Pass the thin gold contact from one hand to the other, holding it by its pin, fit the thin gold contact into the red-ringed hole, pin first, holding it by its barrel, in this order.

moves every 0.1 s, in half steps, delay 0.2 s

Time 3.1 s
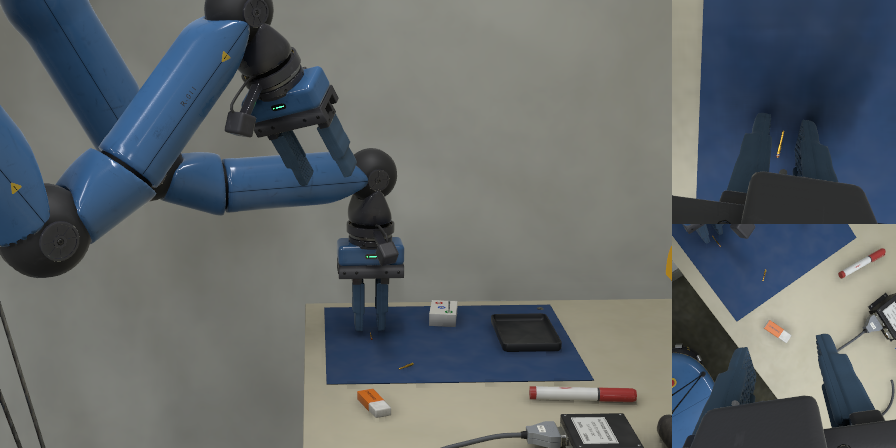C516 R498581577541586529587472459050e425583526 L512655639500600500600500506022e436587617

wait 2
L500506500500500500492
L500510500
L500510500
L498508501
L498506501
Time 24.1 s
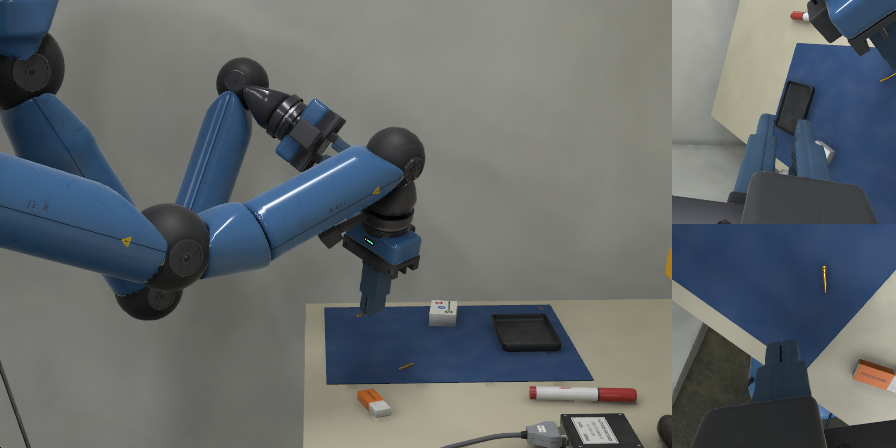C516 R513633604488595528565529429000e453594545 L512597629578555469440580491016e432634627

R533442501521536524500 L497510447530528489500
R531440502522536526500 L498510449530528489500
R531440502522536527500 L499510452532528489500
R530442500522532526500 L501510456532530489500
R523452499518526521500 L505510461532530489500
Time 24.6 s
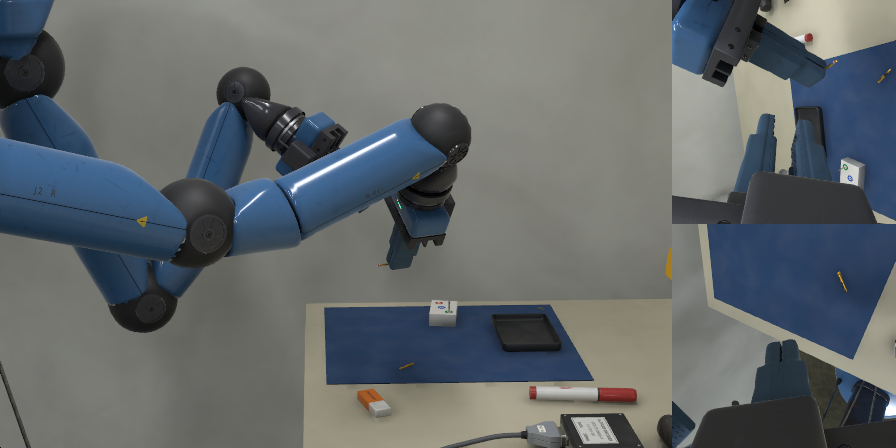C516 R520619605482585550531553421000e462585539 L512600615575557465450582528016e431636620

R515468500511518517500 L506510467529528488500
R507482501506508508500 L505510476524522490500
L506508484518518492500
R498500501502500499500 L506506493513514495500
L503504497509508496500
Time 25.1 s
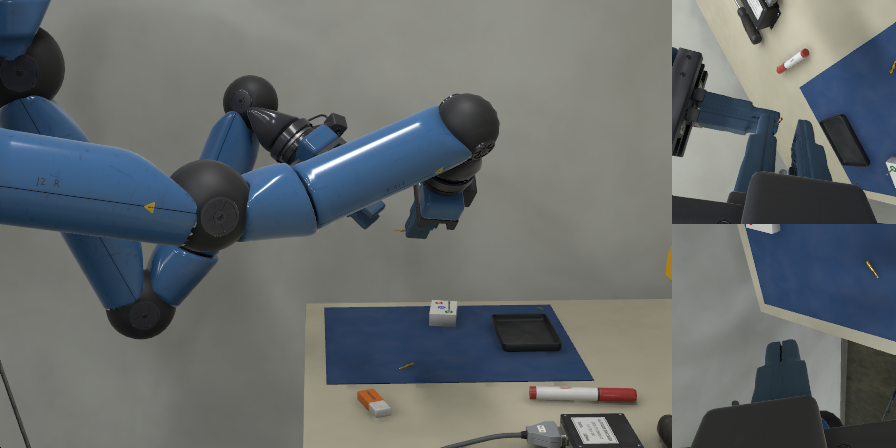C516 R526608605480573565504567426000e466579535 L513603605571559463473573563016e431637616

R500500500 L501502497506504498500
hold
L500498500
hold
hold
hold
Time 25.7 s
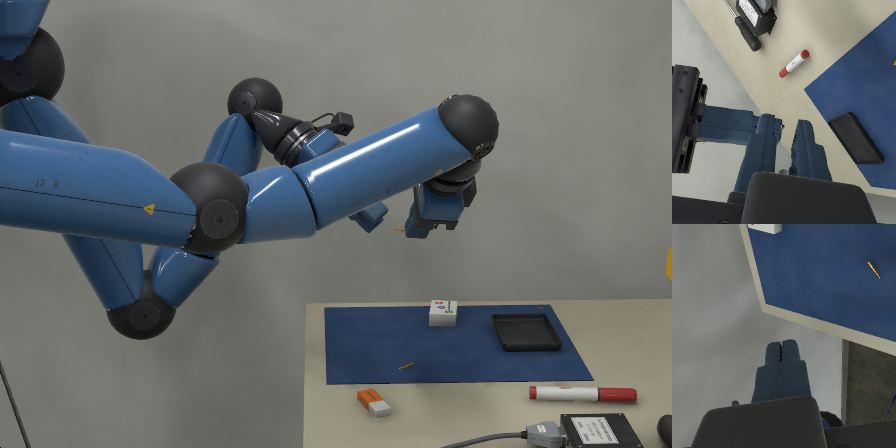C516 R526608605480573565504567426000e466580535 L514604604571560462478569569016e432637615

hold
L506504498499502498500
L511510495
L516514491500502496500
L519516490500502496491
L516514491500502496500
L510508493
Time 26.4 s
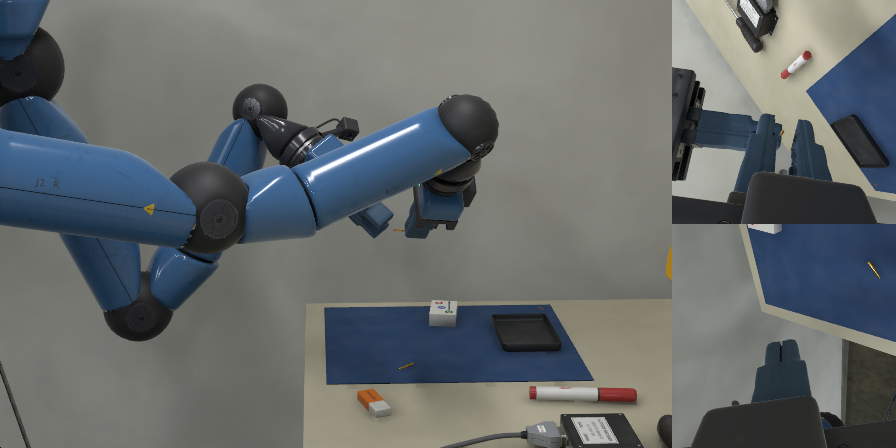C516 R526608605480573565504567426000e466580535 L516605604571559461480570569016e430637614

hold
hold
L500500500500500500495
hold
hold
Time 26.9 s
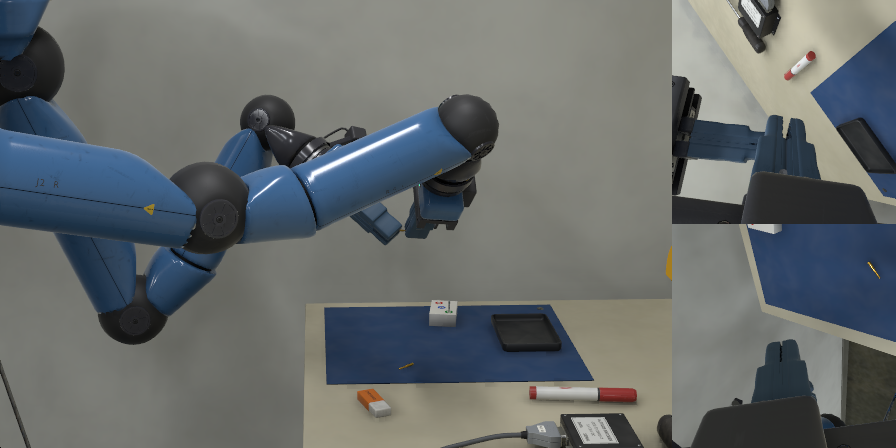C516 R526608605480573565504567426000e466580535 L519608602572557461482570569004e429638614

hold
R498500501498500501516
hold
hold
hold
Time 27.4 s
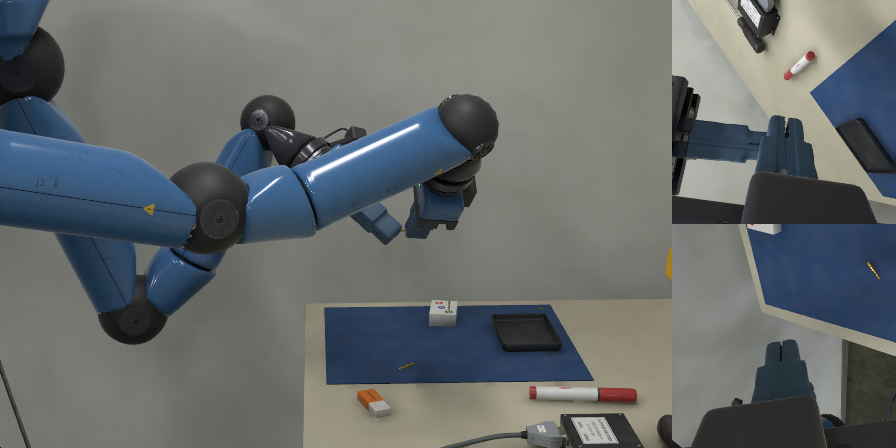C516 R526608605480573565504567426000e466579535 L519608602572557461482570569001e429638614

hold
hold
R508502503502508506500 L502504510493494505500
R520512511505524513500 L505512528479480513500
R524526525510542524500 L514522548464464522500
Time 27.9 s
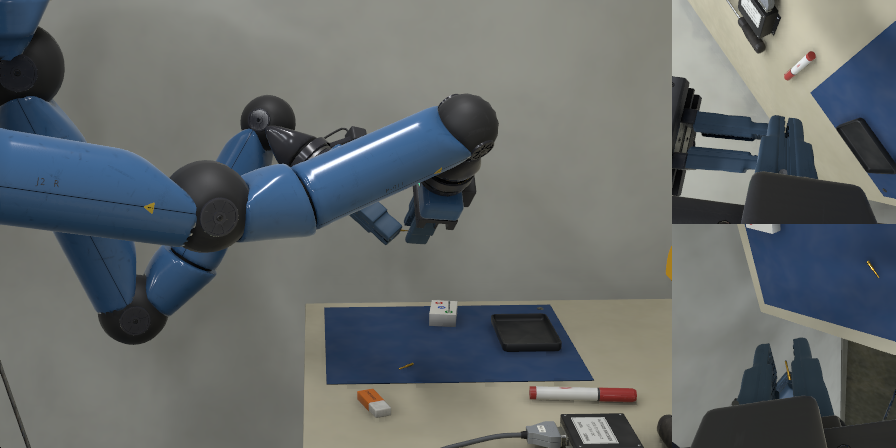C516 R526608605480573565503567426016e466579535 L519608602572557461482571568001e429638614

R519542540513558536500 L523530564454452530500
R511554552517566545500 L529534573449448533500
R505560559520566548500 L530536576450448530500
R502564560522566552500 L531536578453450528500
R500566561524564553500 L532538575456450525500
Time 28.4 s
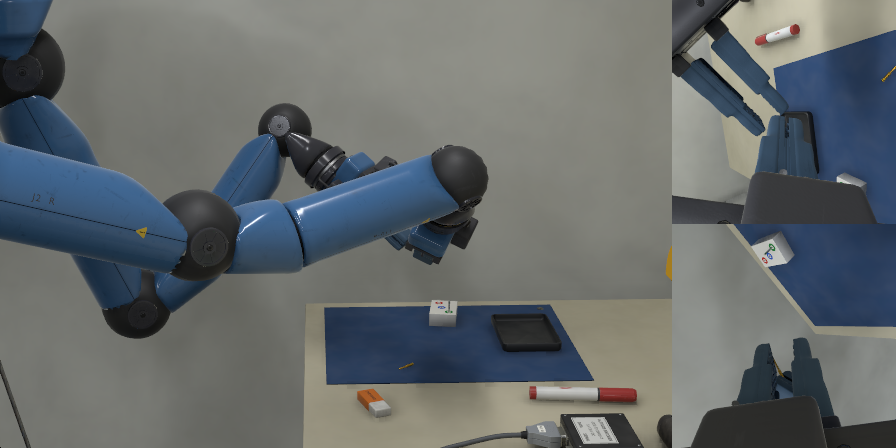C516 R531617613492562578456568441016e463587534 L524615616572560465447580529001e430637618

R500564561525562554500 L531540574458452524500
R499562559526560556500 L531540574457452522500
R498554553528560556500 L531540574456448523500
R500544546530560555500 L531542574454446524500
R500530535527552547500 L529544568452444525500
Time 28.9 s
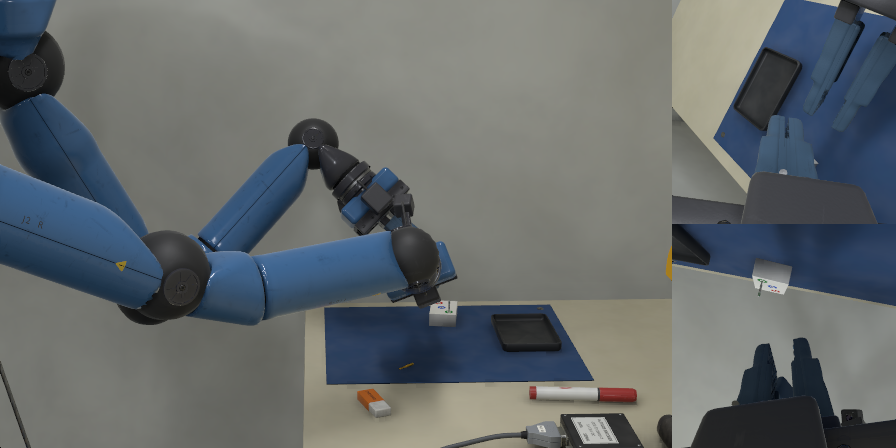C516 R531636632517544588405531503016e454600538 L534627639571565472430559460001e433635624

R500516522522538536500 L526544561449440524500
R502506510516524522500 L521538545453442522500
L512528528462452518500
R500500500501502502500 L505518513472464512500
L502512506480474509500
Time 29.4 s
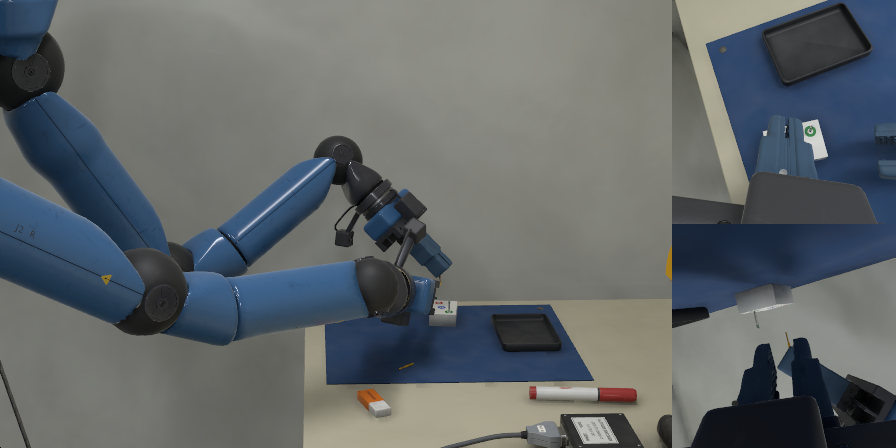C516 R531642638536536586409494541016e447606542 L541639655569569479458514410001e438631630

L501508502487484505500
hold
hold
hold
hold
hold
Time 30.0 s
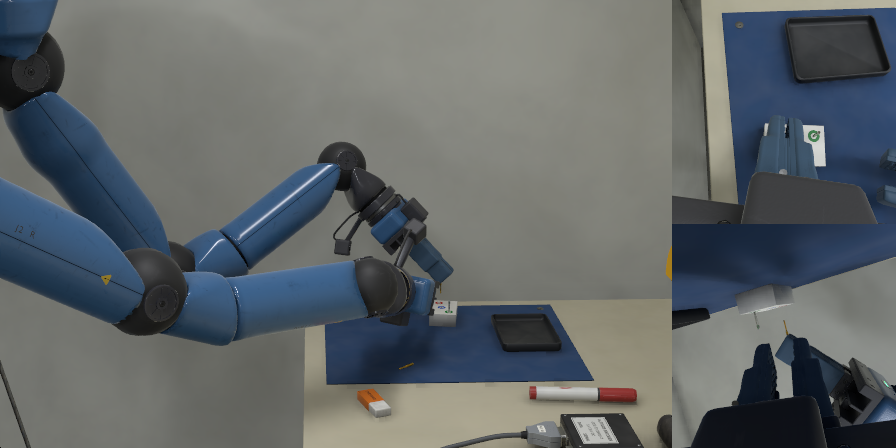C516 R532642638536536586409494541016e446606542 L542641656568570481474500404001e438631630

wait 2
L497506499502500499500
L496512500504500500500
L498512501504500500500
L500510500504500498500
L498508501
hold
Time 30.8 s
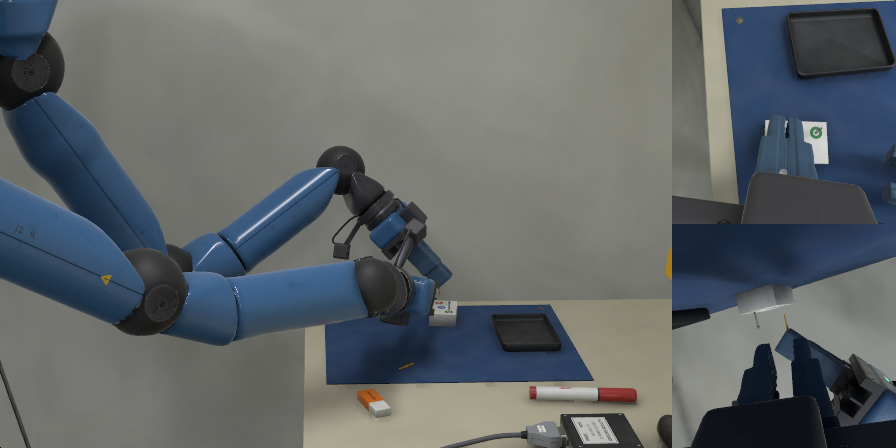C516 R532642638536536586409494541016e446606542 L541643657568571483473502404001e437632629

hold
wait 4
L500502500498500501500
L500504500494500501500
L500504500
L500504500
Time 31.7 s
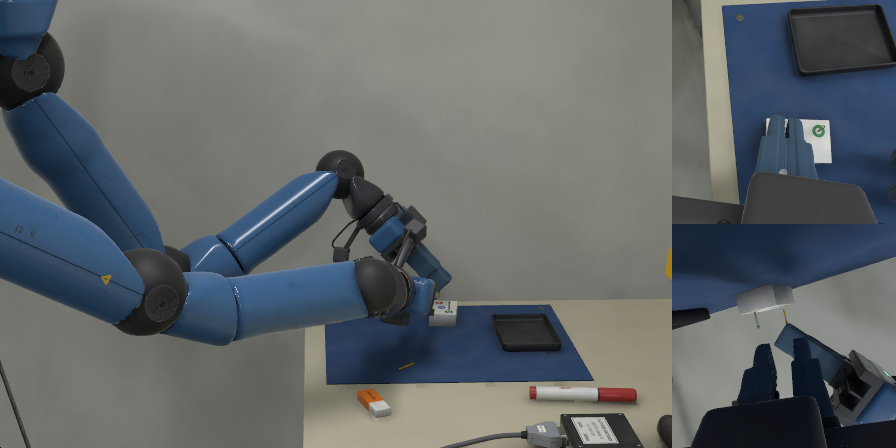C516 R532642638536536586409494541016e446606542 L541645657569571483473503404001e437632629

L499504498
L499504498
L500502500
hold
L500500500
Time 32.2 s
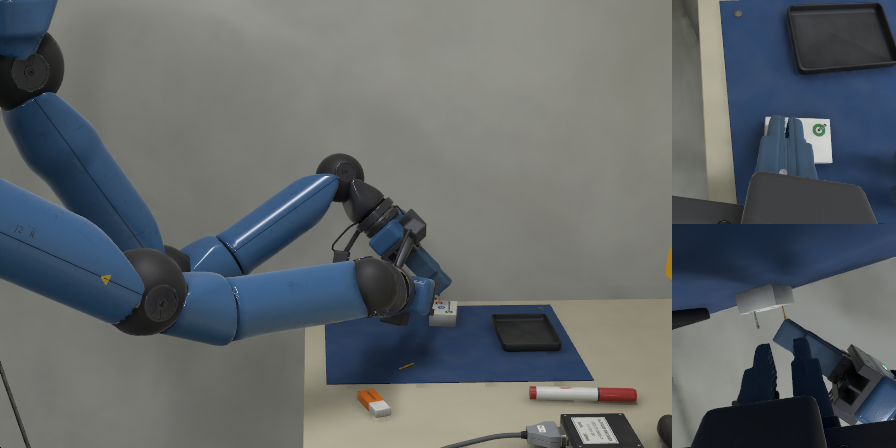C516 R531642638536536586409494541016e446606542 L541646657569570481473500404001e436632629

hold
hold
L500504500
L500508500
L500508500
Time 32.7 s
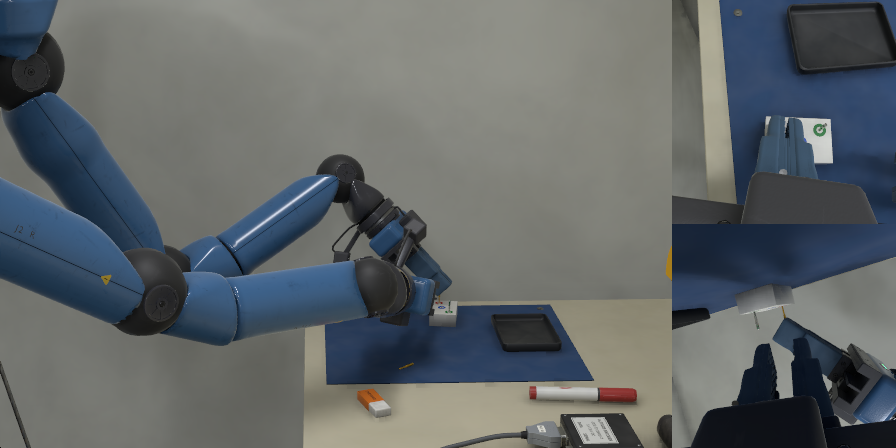C516 R532642638536536586409494541016e446606542 L541646657569570481473500404001e436632629

L498506501
hold
hold
L499502498
L499500498501500502512
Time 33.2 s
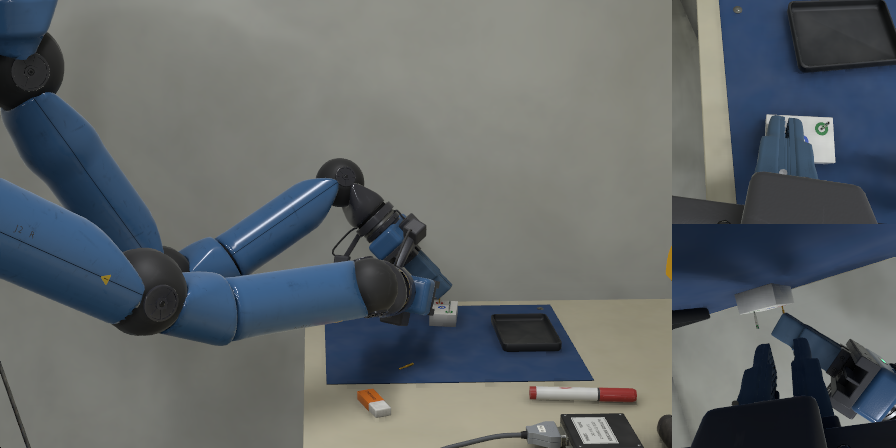C516 R531642638536536586409494541016e446606542 L541648657569570481473501404001e436632629

hold
hold
hold
R499498498500500500540 L498496501
R498496494500500500540 L494482502
R495492489500500500540 L489466505499500498540
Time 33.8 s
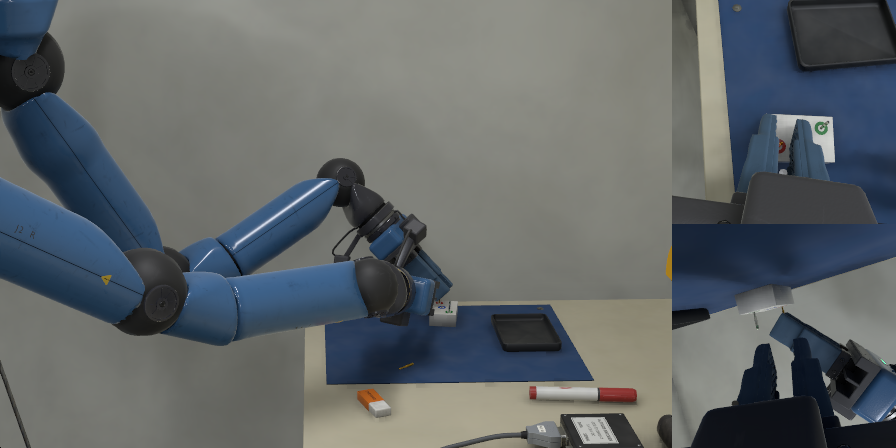C516 R532642638536536586409494541016e446606542 L541648656568571482473501404013e436632629

R492484482502498499540 L481454506499500498540
R491480478502498499540 L474446505498500501540
R490478476500500500540 L472440505498500501540
R488478477500500500536 L473444507500500500538
R489482479500500500500 L477454508
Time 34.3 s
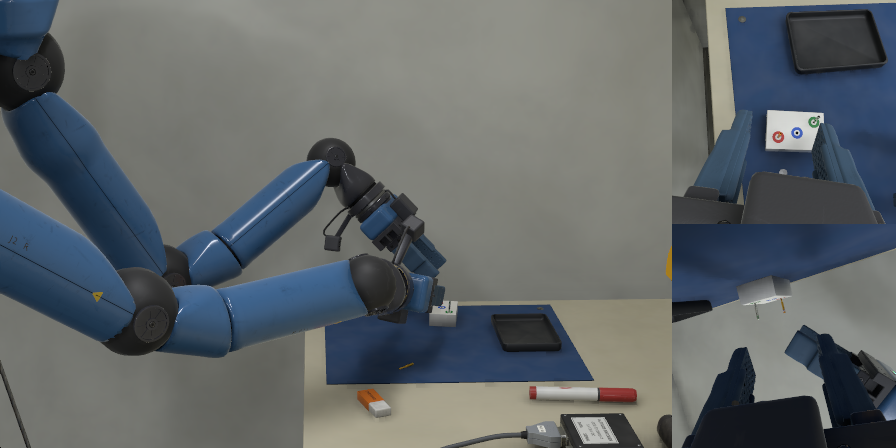C516 R530639635535535587409494540058e444611539 L537638658569570481473500404056e436632630

R493486483 L484464504501500502500
R498492490500502500500 L492480501
R498496496
hold
L500498500
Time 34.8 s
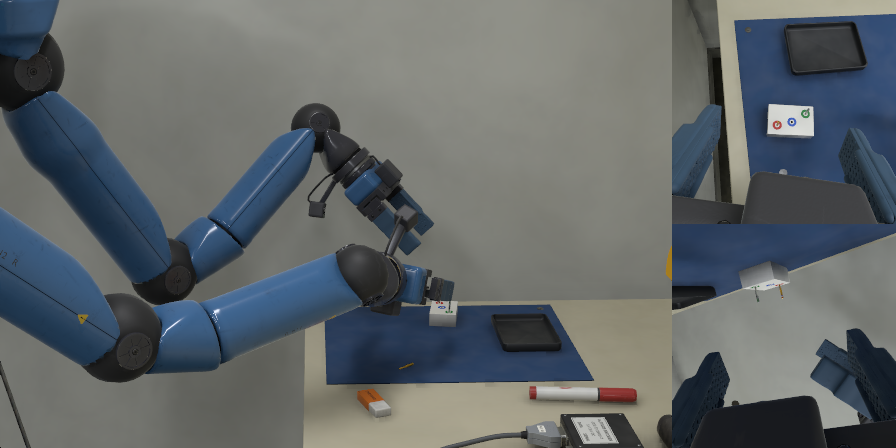C516 R528635629536536586409494541094e440617535 L532627659568571482474500403094e437631633

R500500500
hold
hold
hold
hold
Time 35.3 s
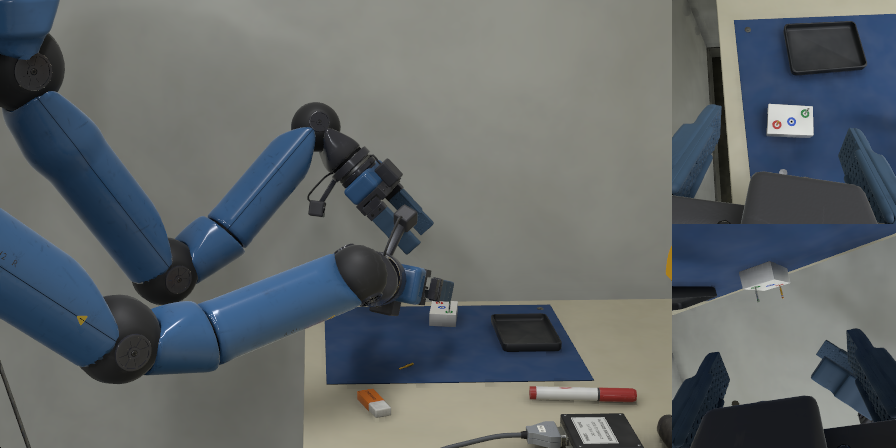C516 R528635630536536586409494541094e440617535 L532627659568571482474500404094e437630633

hold
hold
hold
hold
hold
